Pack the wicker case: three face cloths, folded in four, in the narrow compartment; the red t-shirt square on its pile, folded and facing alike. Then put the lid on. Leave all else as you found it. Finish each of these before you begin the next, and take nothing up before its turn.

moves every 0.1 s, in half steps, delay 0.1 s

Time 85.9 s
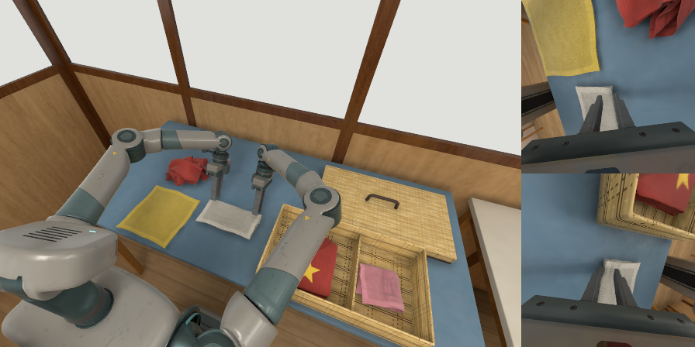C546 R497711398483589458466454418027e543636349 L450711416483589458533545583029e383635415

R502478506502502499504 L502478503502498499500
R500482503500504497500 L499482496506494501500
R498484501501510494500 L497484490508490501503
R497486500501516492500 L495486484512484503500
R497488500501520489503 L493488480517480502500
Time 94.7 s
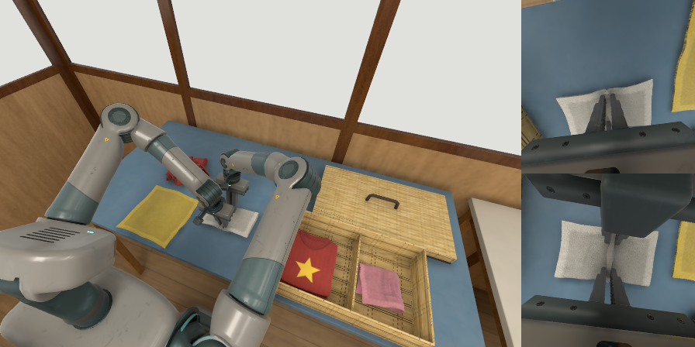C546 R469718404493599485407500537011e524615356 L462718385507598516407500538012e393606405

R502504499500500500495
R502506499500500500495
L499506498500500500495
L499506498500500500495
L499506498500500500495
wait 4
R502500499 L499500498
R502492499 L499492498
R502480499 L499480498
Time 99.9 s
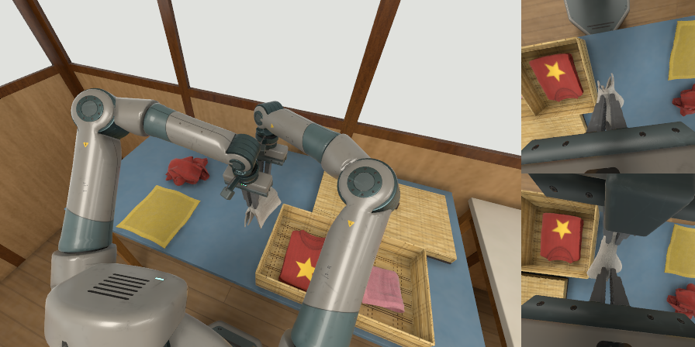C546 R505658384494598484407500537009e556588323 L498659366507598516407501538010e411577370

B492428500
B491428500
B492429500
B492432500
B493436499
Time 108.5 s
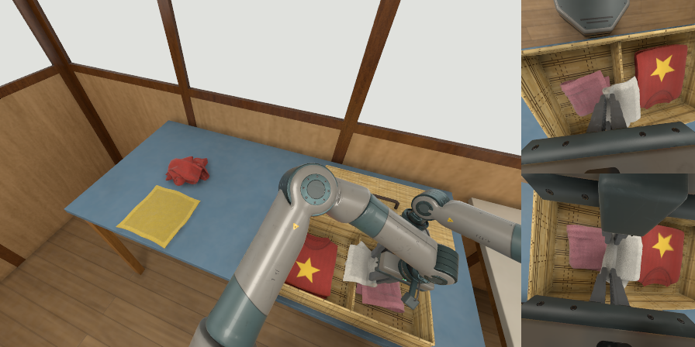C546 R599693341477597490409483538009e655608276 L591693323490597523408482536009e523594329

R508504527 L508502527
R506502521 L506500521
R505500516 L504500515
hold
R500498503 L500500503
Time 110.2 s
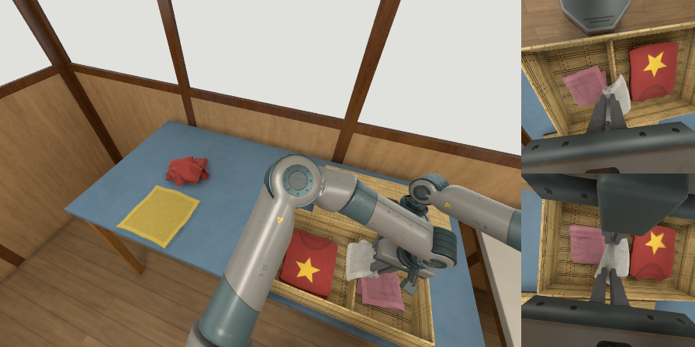C546 R595679343483598489409488539009e648599277 L588680325496598520408489537010e511586330

R467444493497498492500 L465442494497500492500
R460452500497500492500 L460452500
R452458507498500494500 L452458507496502495500
R438462515498500494500e434478533 L438464515496502495500e421486513
R423466521498500494500e424480539 L423464521
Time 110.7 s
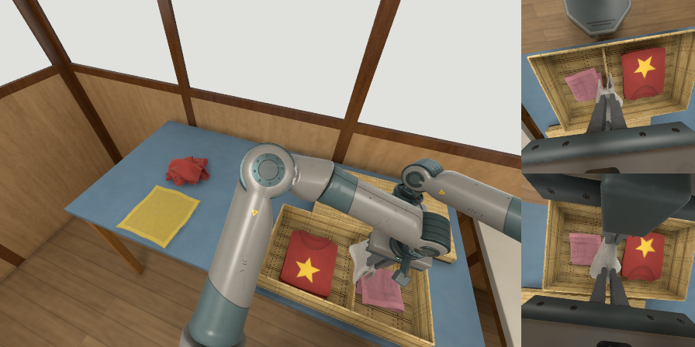C546 R587669342488598486408494538009e638593280 L580669325501598518407494537010e497582332

R410466527498500494500e411484545 L411466525498500494500
R402466530e405490548 L402468530
R400470531499500496500 L400470531499500496500
R403472532499498496500 L403472532498500497500
R411476528 L412476527
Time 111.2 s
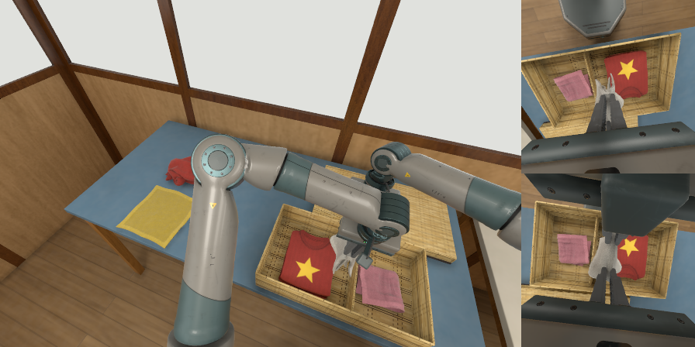C546 R568662349492598485408498538009e619590289 L561662331505598517407498538010e473580334

R423480524500500497500 L423480524499500498500
R442486520 L441484518
R461490512 L459488512
R479492506500500500500 L478492504
L493496500
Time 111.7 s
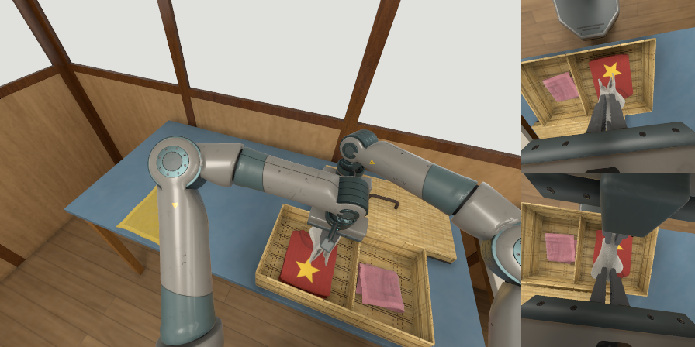C546 R555659354493599484407500538009e607591293 L547659336506598516407500538010e460582335

hold
hold
hold
L500498497499500498500
hold
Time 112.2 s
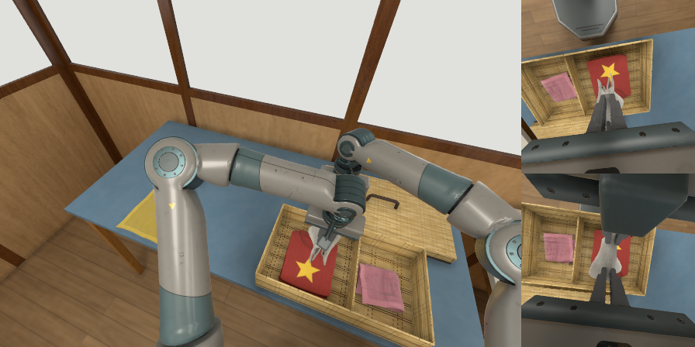C546 R553658354493598484407500538009e606591294 L546658336506598517407499538010e459583335

R504498495
hold
R505498496 L502498496
hold
hold
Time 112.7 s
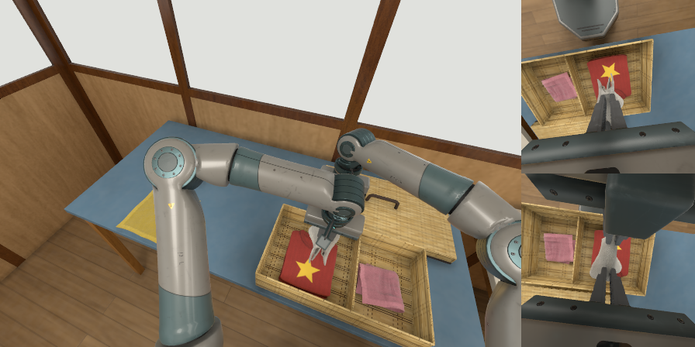C546 R554658354493599484407500538009e606591294 L546658336506598516407500538010e458583335

hold
hold
R502498496
hold
hold
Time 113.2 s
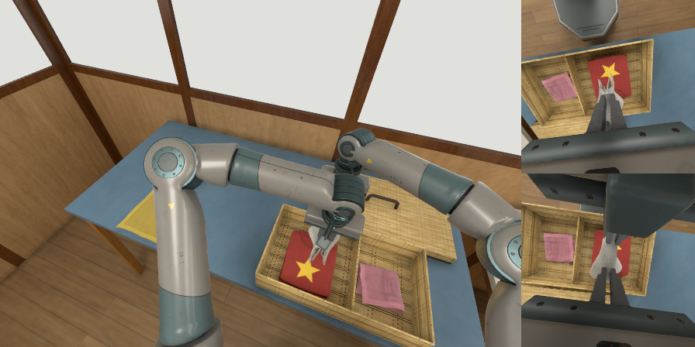C546 R554658354493598484407500538009e606591294 L546658336507598516407500538010e458583335

B500502500
B500509500
B500519500
B500531500
B500541500
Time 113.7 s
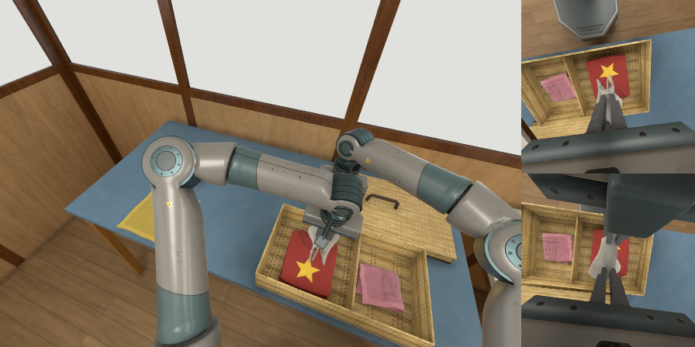C546 R552658355493599484407499538009e603591295 L544658337506598516407499538010e455583336

B500551500
B499558501
B499563501
B499567500
B500569500
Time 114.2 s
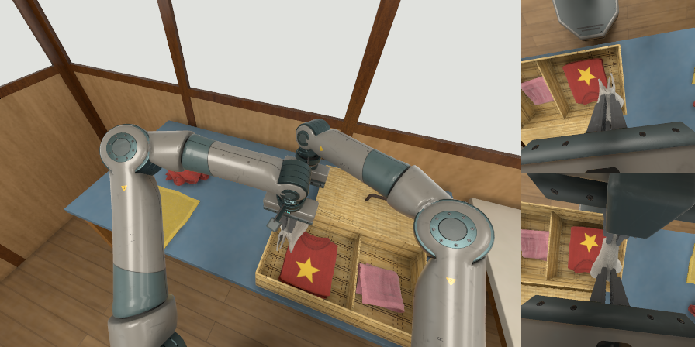C546 R522658366493599484407500538009e571591308 L514658349506598516407500538010e423583349

B500568500
B500565501
B499561501
B499555501
B500547500
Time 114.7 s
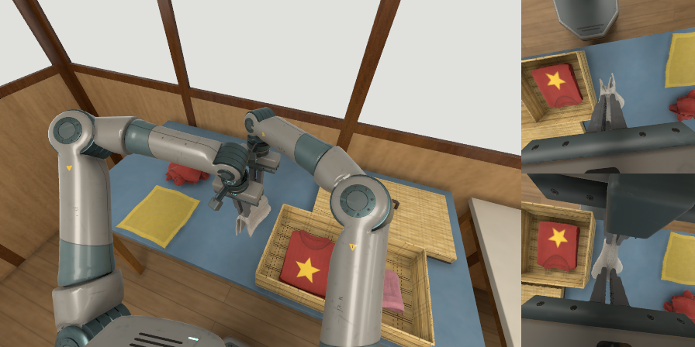C546 R492659379493598484407500538009e546591318 L485659361507599516407500538010e397583359

B500538500
R506498498500500500500 B500527500
B500516500
hold
R504498495
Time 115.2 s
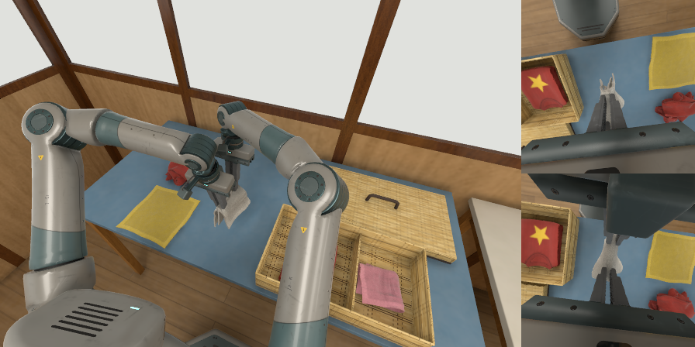C546 R476658385494598484407500538009e529591325 L468659368507598516407500537010e381583366

R502498496
hold
hold
hold
hold
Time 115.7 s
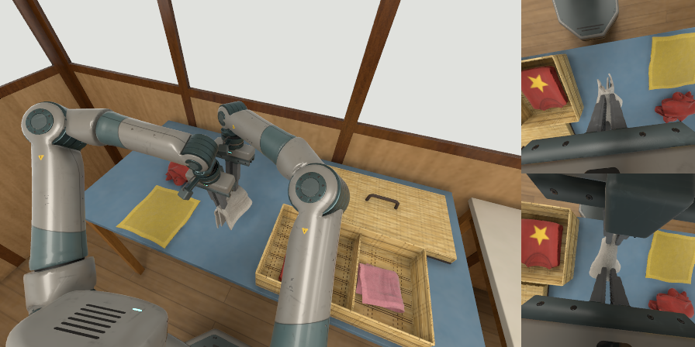C546 R476658385493598484407500538009e528591325 L468658367506598516407500537010e380583366

hold
hold
hold
hold
hold
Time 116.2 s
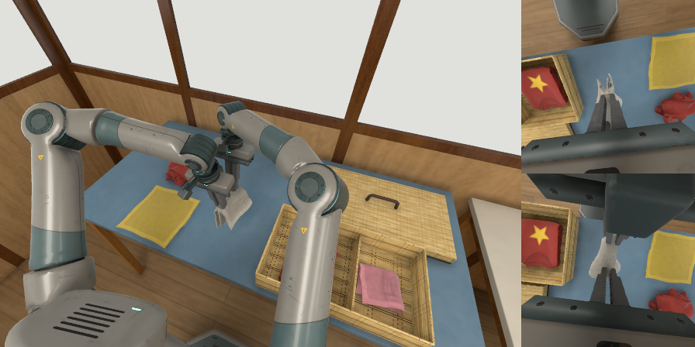C546 R476658385493598484407500538009e528591325 L468658367506598516407500538010e380583366

R500506497 L500506497
R500516497 L500516497
R500534497 L500534497
R502548496 L500548497
R502562496 L500562497
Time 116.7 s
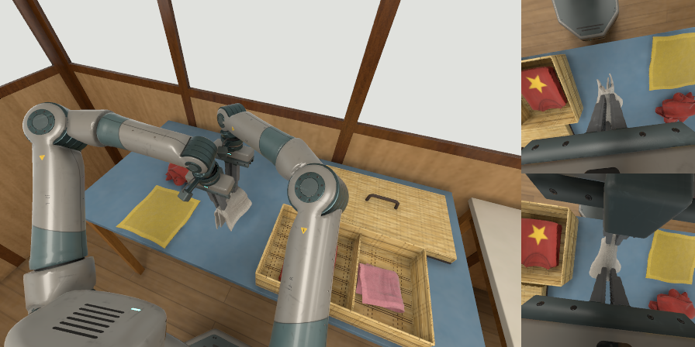C546 R476662385493599484407500538009e529593326 L468662367506598516407500538010e381585368

R503570498 L500570497
R500576497 L502576496e515530523
R500576497 L502576496
R500572497 L500572497
R500562497 L500562497
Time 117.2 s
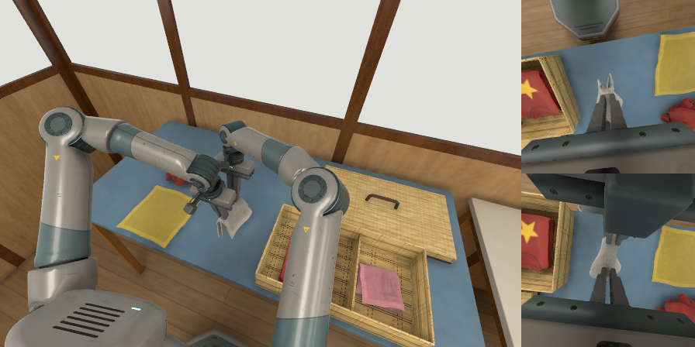C546 R476678385494598484407500538009e532599329 L468678367506598516407500537010e384591372

R502550496 L500548497
R500534497 L502534496
R502518496
L500506497
L500500497
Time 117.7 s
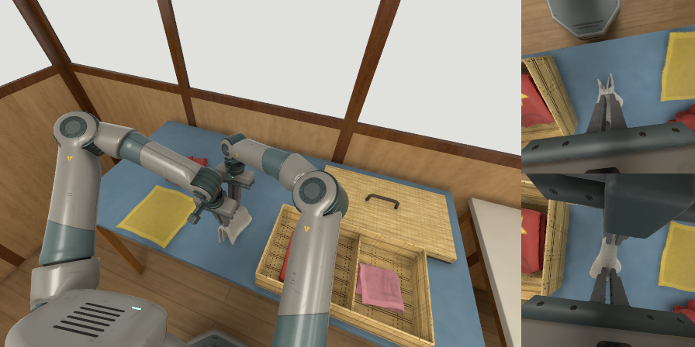C546 R476687385493598484407500538009e533603331 L468686367506598516407500538010e385594375

hold
hold
hold
hold
L505498496
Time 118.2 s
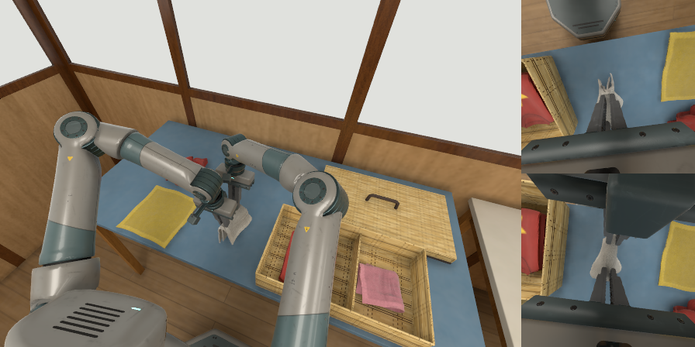C546 R476687385493598484407500538009e533603331 L468687367506598516407500538010e385595375

hold
hold
L502498496
hold
hold
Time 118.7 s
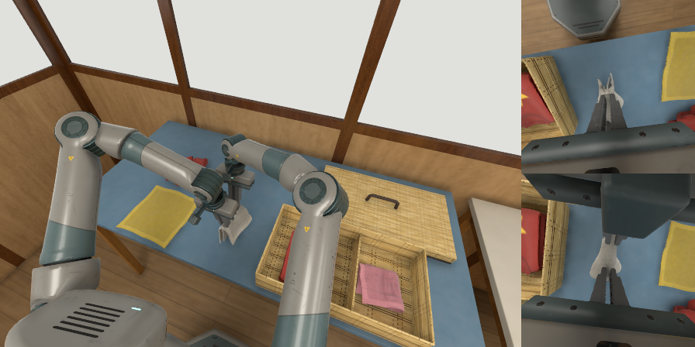C546 R476687385493598484407500538009e533603331 L469687367506598516407500538010e386595375

hold
hold
R496500501 L497500500
R490504503 L491504502
R481510505 L481508505
R475514507 L473514508
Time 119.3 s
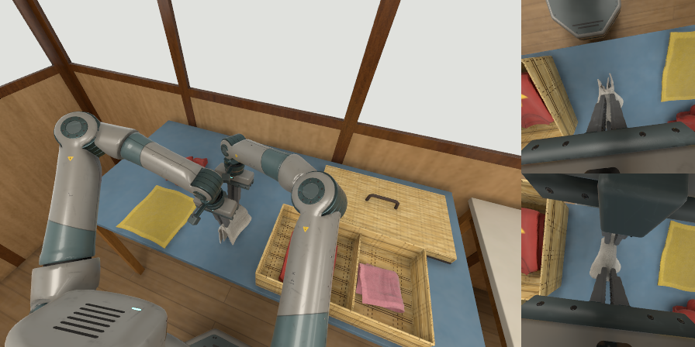C546 R474687386493598484407500538009e531604332 L467687368506598516407500537010e384595375

R470516510 L469516509
R470518510 L470520510
R473520508 L473520508e477514503
R482522506 L481520505
R493522500 L491520502
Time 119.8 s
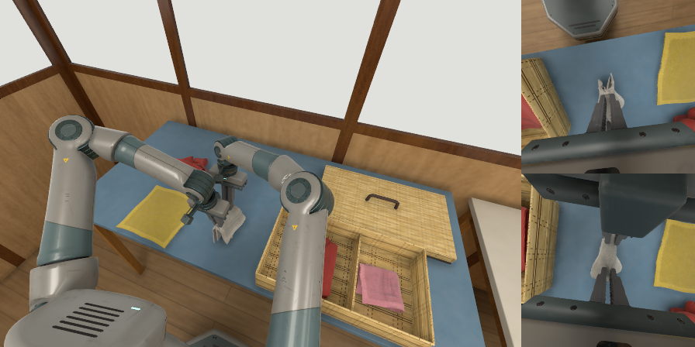C546 R468692388494598484407500538009e526607334 L461692370507598516407500538010e378598376

R503522498 L502520496
R512522493 L511524494
R517524492 L518526491
R521526489 L521528489
R525528486 L526528488
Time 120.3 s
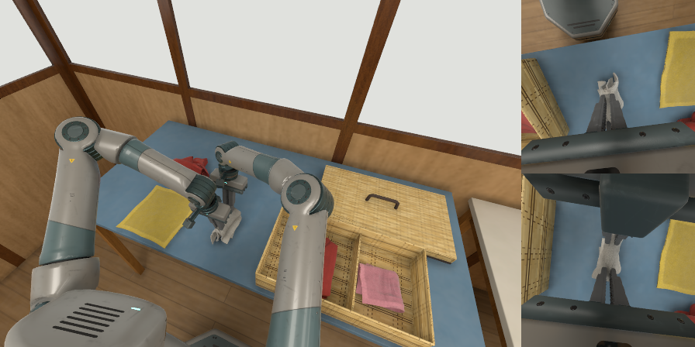C546 R470697387493598484407500538009e528609335 L463697369506599516407500537010e382601378

R527528486e522510499 L527528486
R530528487e522508499 L529528485
R530526487 L527526486
R527526486 L527526486
R527526486 L527528486
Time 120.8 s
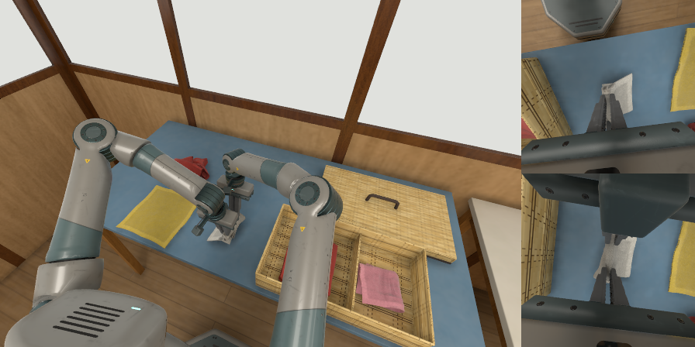C546 R476703385493599484407500538009e533610334 L469703367506599516407500537010e390603380

R527528486 L529528485
R530528487 L529528485
R532530486 L531530484
R530528487 L530528487
R527526486 L527526486
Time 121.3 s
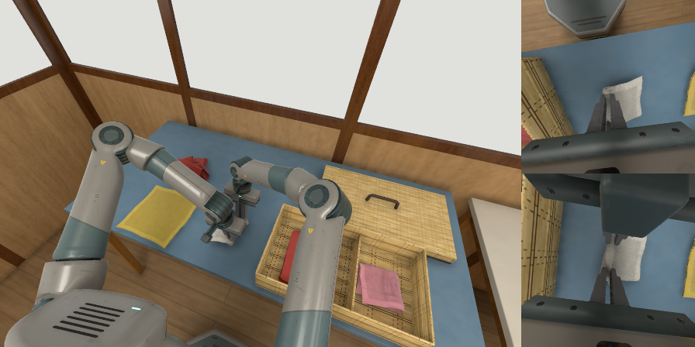C546 R482710383493598484407500538009e539613333 L475710365506598516407500537010e399607381

R521520489 L521520489e530512502
R517514492 L515512491
R509506495 L508506494
hold
hold
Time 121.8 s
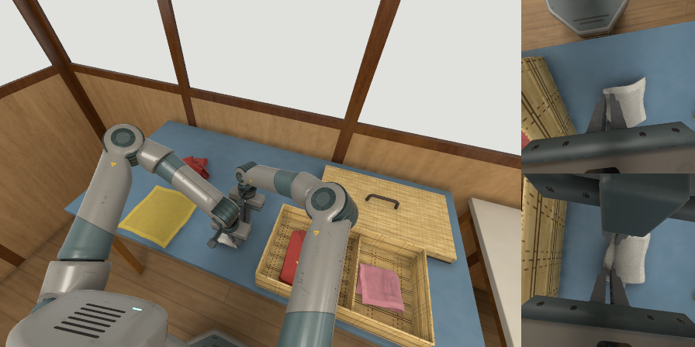C546 R485713381493598484407500538009e542614333 L478713363506598516407500537010e404609382

hold
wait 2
R500498497500500500510 L500498497500500500510
R500498497500500500504 L500498497500500500503
hold
hold
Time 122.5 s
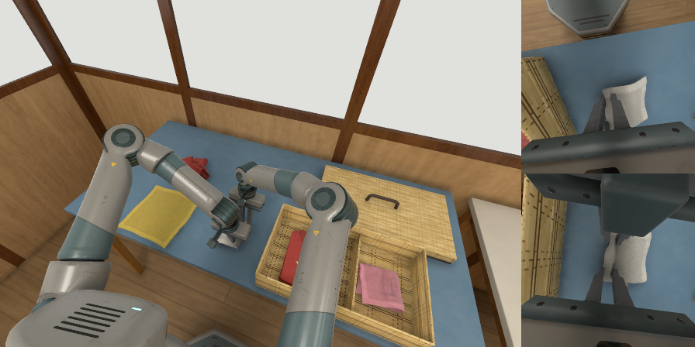C546 R485713381493598484407500538014e542614333 L478713363506598516407500538013e404609382

R499498498500500500512 L502498499500500500512
hold
hold
R500500497
R500494497 L499494498
R500486497 L499486498
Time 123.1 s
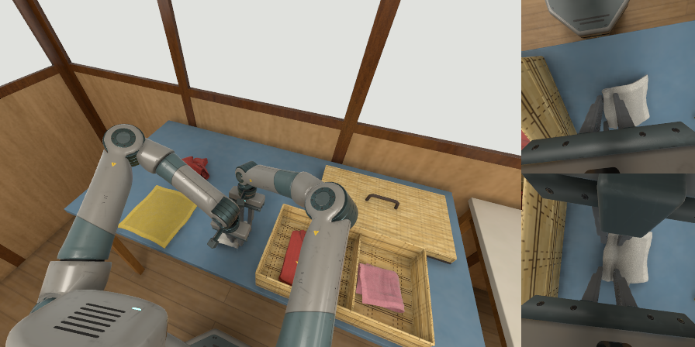C546 R485713381493598484407500538026e542614333 L478713363506599516407500538025e404609382

R499472498502500499504 L497472500500500500504
R497460500 L496460498
R496454501 L494454499
R494454499 L494456499
R491464502 L490464503
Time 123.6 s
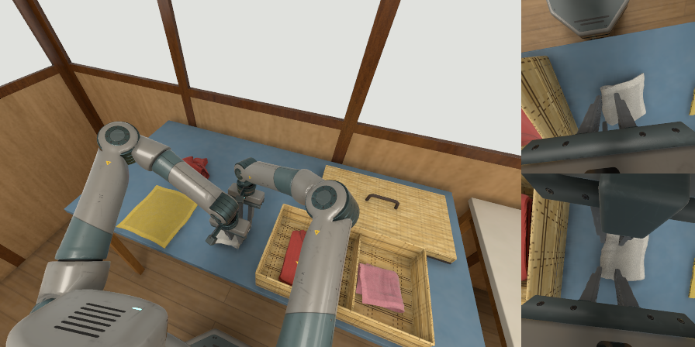C546 R484707381494599484407500538030e541610331 L477707363507599516407500538029e401605380

R484474505 L484474505
R472482509498500501503 L473482508500500500503
R460486513 L464486512
R455490517 L457488516e450496498
R452492517 L452490517
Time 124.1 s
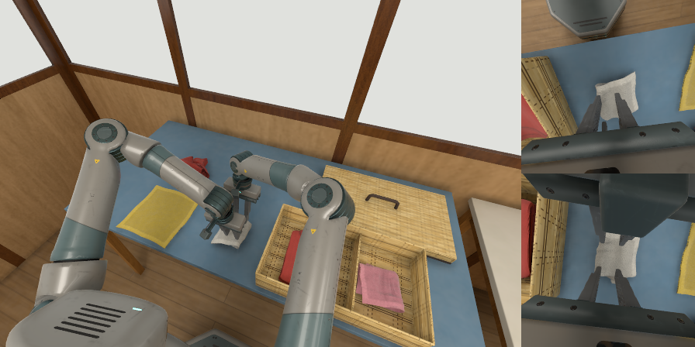C546 R479702384493598484407500538033e536610333 L473702366507599516407500537032e393603379

R458492515 L457492516
R466494511 L466496511
R478496507 L478496507
hold
hold
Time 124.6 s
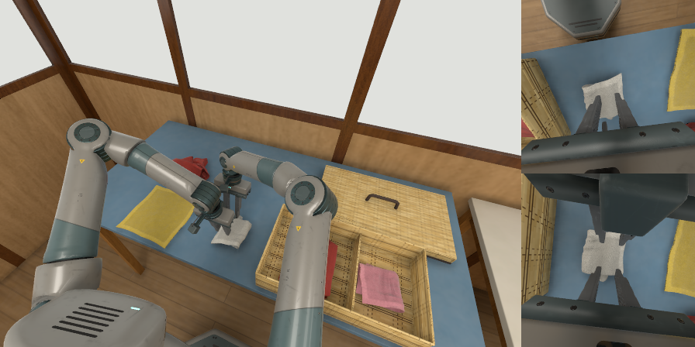C546 R472701387494598483407500538033e529611335 L465701369507599516407500538032e384603379

hold
R506490498503498500500 L499498498
R514482499503494500500 L497498500501502502500
R527470502503490500500 L493498500501504502500
R540460502504486502500 L493498500500506503500
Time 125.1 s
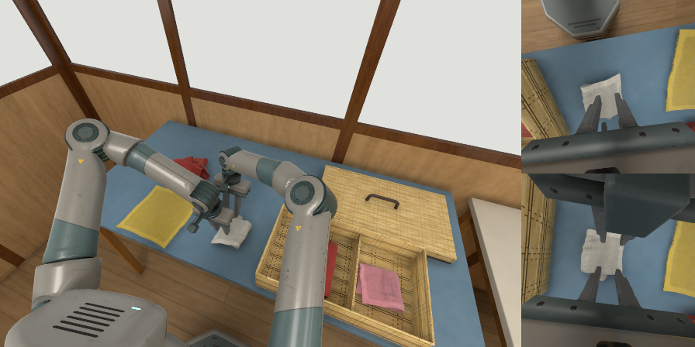C546 R473700387494599484407500536033e531610334 L464701369506599516407500538032e384603379

R552450503506480501500 L490496503498506501500
R561444501507476502500 L488496504498508501500
R569444498507474502500 L488496504498510501500
R573446497507472502500e548474471 L487496503498512504500
R574454491506472501500e550478469 L490498503498512504500
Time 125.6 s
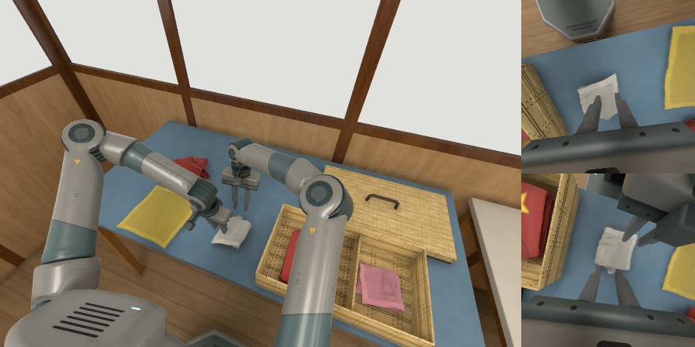C546 R484689388494599488402497521033e540604329 L462701370506599514410499543032e380604379

R575464485506472501500 L491498502498512504500
R573476480506472501500 L494498502500514503500
R575486473506470501500 L496498501500514503500
R579494465506470501500 L498498501498518504500
R587498459506468501500 L498500501498520504500
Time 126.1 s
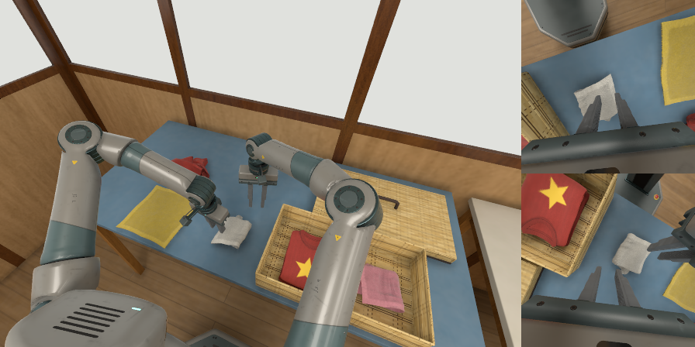C546 R500683384496600491400496499033e554601321 L460700371505599513415498552032e379605379

R595498452506468501500 L500502503498526504500
R603498446504466499500 L500502503498528504500e500506503
R609498441503464500500 L500504503498532504500
R615498439503462500500e591508425 L498504504499534506503
R620498436506460501500 L498504504499538506500
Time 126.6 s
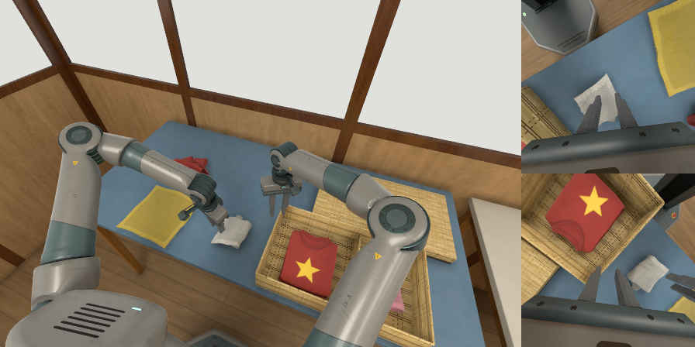C546 R521683374497600494403496474033e573602308 L460701372504599510427496568033e378606379

R623498433504460499503 L499504506499540506500
R622498432504460499500 L501504504496542505500
R622498432503460500500 L500506507496544505500
R620498433503462500500e572526407 L500506507496544505500
R618500434502462499500e565526404 L500506507498546504500
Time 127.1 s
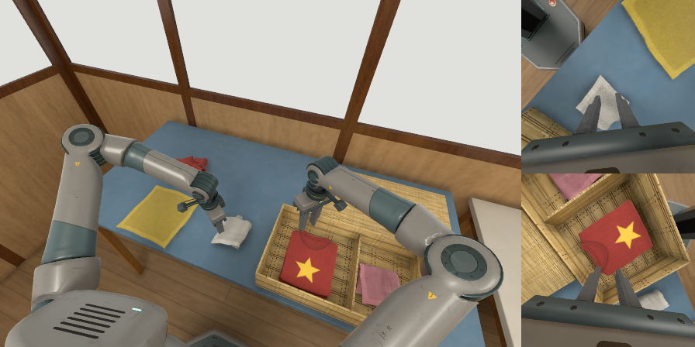C546 R547683361498600497415497447036e592607287 L460703373503600507451495587035e378609381

R612498436503464498500e556526409 L501506504498546504500
R606498438503464498500e550530414 L499506506498546504500
R597498443502466499500e541528423 L499506506498544504500
R591500448502468499503 L500506507498544504500
R579498455502470499500 L500506507498544504500
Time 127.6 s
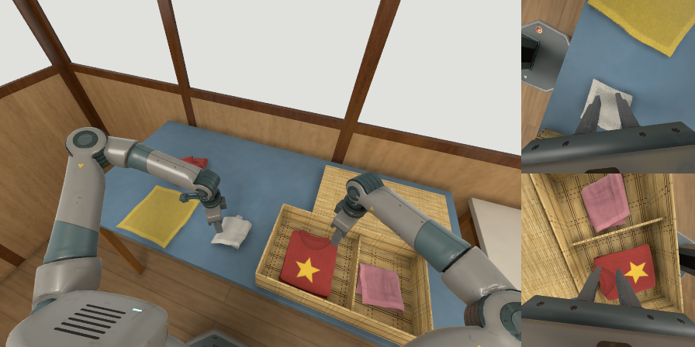C546 R570683348499600499432499426036e603612267 L460704375502600504483496598035e378612382

R568498460500474497500 L499508506497542502503
R556498467500476497500 L499506506498540501500e504512505
R543500474499480498500 L499506506498538501500
R534508479500482500500 L499504506498536501500
R528520484500484500500 L501506504498532501500
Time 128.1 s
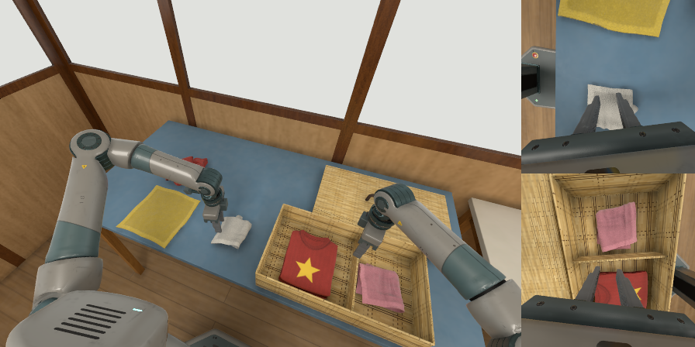C546 R583684340499600500447500415039e607617258 L460706377501600502513498599038e379615383

R523534485500484500500 L500504503498528501500
R522544486499486498500 L500504503498526501500
R519552485499486498500 L500502503498522501500
R519556488502488499500e507524492 L500502503498518501500
R514556489502488499500 L498500501500512500500
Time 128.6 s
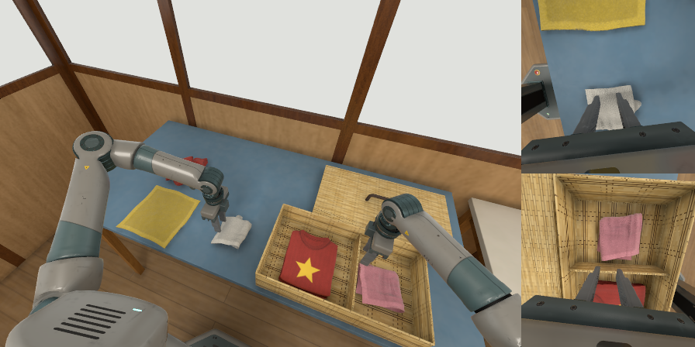C546 R588691338500600500456499410039e609621255 L461707377500600501531499595038e379617383

R511550491502490499500 L497500500500508500500
R507538492500492500500
R504526495
R503514498
hold
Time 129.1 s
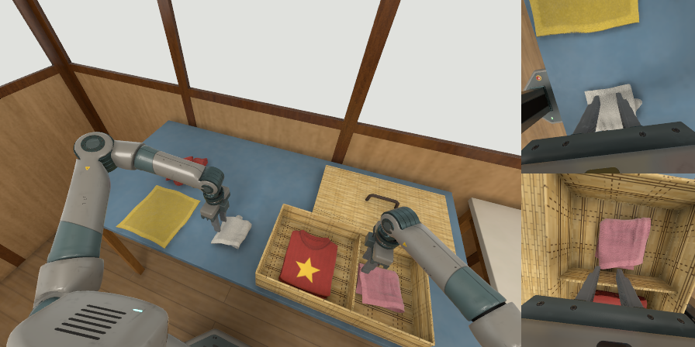C546 R591702336500600500462500407039e610626253 L461707378500600500537500593038e379617384

hold
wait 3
R494496499 L497498500
L496500501
hold
R496498501
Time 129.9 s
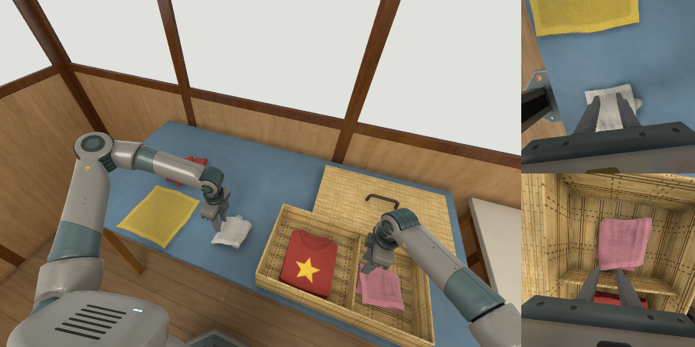C546 R591702336500600500462500407039e610626253 L461707378500600500537500593038e379618384

R497498500
hold
hold
R498508497 L496504498e503500500
R498520497 L496514498e504504502
R498536497 L499526498
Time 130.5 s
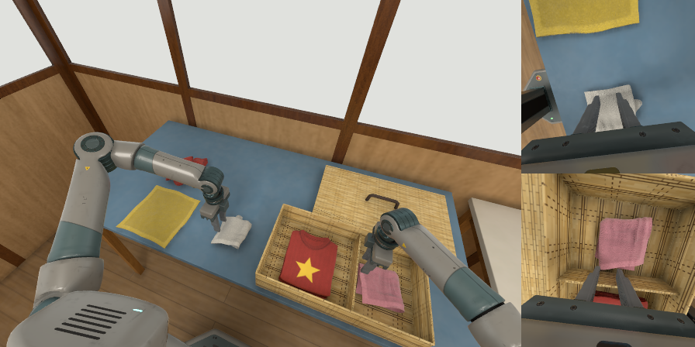C546 R591702336500600500462500407039e610626253 L460707378500600500537500593038e379618384

R498548497 L499534498
R498550497 L499536498
R496548495 L497534500
R496534495 L499528498
R496526498 L497522500
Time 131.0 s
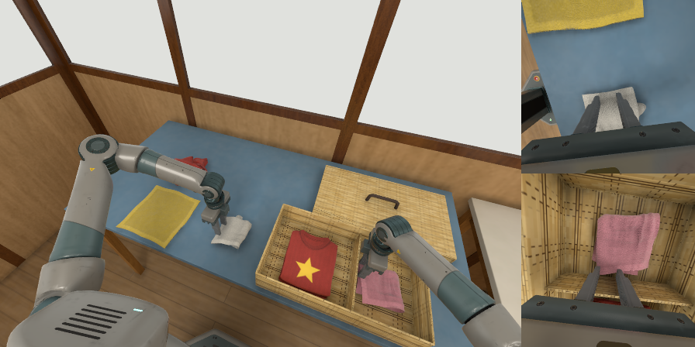C546 R591713336499600500462500407039e611631254 L460715378500600500537500593038e380622385

R497518500 L499518498
R497514500500500500497 L497514500
R497510500500500500508 L497510500
R497508500 L497508500
hold
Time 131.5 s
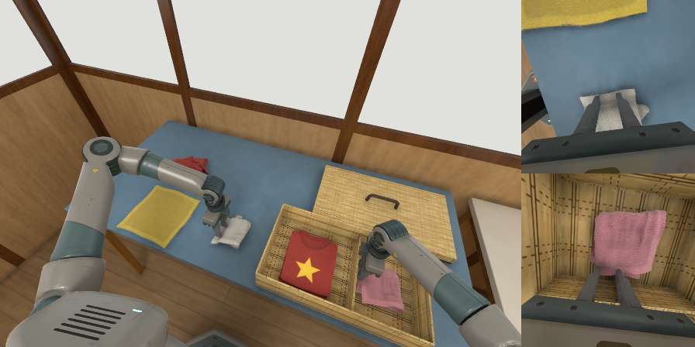C546 R591716336500600500462500407037e611632255 L460718378500600501537500593038e380623385

hold
hold
R499506498
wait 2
R497506500500500500497 L497506500500500500496
Re499498506
hold
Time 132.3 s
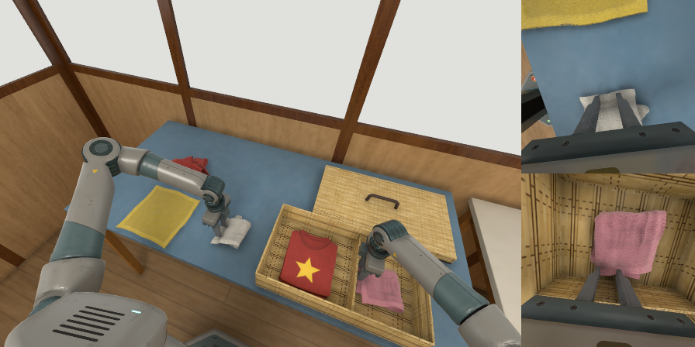C546 R591716335500600499462499407035e611631255 L460718378500600501537499593035e380623385

hold
R499506498501500502495 L497506500498500501496
hold
hold
hold
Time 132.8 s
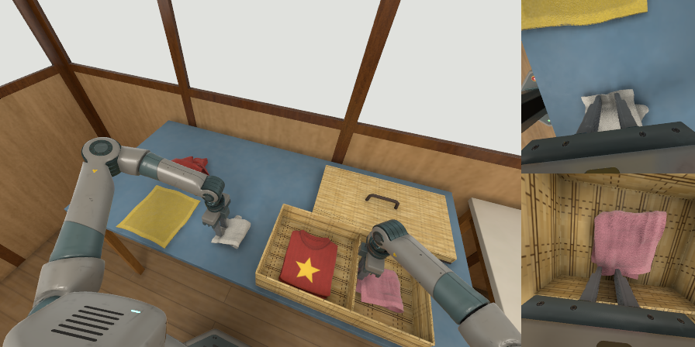C546 R591716335500600499462499407030e611631255 L460718378500600500537500593031e380623385

R499506498502500499496 L499506498500500500495
hold
hold
hold
R500506500501500502495 L499506498500500500496
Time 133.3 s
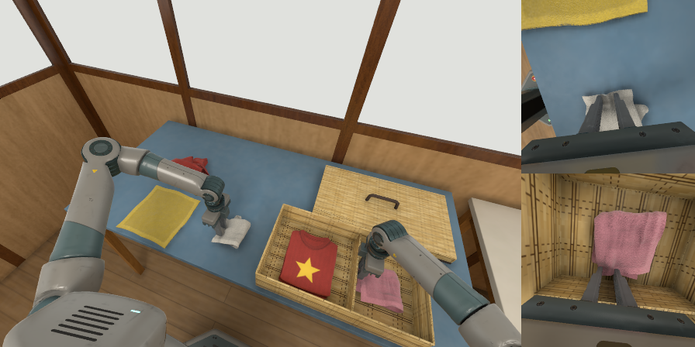C546 R591716335500600500462500407027e611631255 L460718378501600500537500593027e380623385

hold
hold
R500506500500500500500
R500506500500500500495 L497506500500500500494
hold
